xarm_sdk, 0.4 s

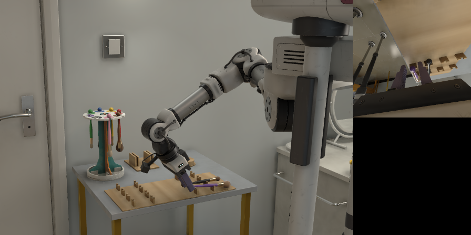R 608 -56 839, -18 -48 -86, 93 -36 0, 30. Camera -276 965 1377, 66 -72 -23, -74 -68 1
arm.set_servo_cartesian([608.4, -56.0, 838.8, 179.9, 30.7, 68.8])
arm.set_gripper_position(235)

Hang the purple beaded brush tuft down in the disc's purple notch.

arm.set_servo_cartesian([608.2, -56.5, 838.1, 179.8, 30.7, 68.8])
arm.set_gripper_position(3)
